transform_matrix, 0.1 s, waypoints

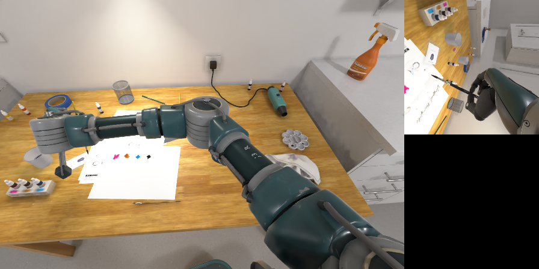R 619 241 199, 72 -31 -62, 39 92 -1, 0, tips 18 36 107, 19 53 108, 7 44 67, -10 41 60, -22 41 54. Base. Head -17 50. Camera 128 -22 615, 61 -19 -77, -29 -96 0
matrix: -0.571 0.388 0.724 0.619 0.232 0.922 -0.311 0.241 -0.787 -0.009 -0.616 0.199; gripper: 0.000; thumb: 0.018 0.036 0.107; index: 0.019 0.053 0.108; middle: 0.007 0.044 0.067; ring: -0.010 0.041 0.060; little: -0.022 0.041 0.054
base: 0.000 0.000 0.000
head: -0.297 0.871

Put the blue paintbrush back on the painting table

matrix: -0.569 0.391 0.723 0.619 0.235 0.920 -0.312 0.240 -0.788 -0.008 -0.616 0.199; thumb: 0.018 0.040 0.105; index: 0.020 0.050 0.106; little: -0.021 0.041 0.054
base: -0.033 -0.086 0.026
head: -0.286 0.872
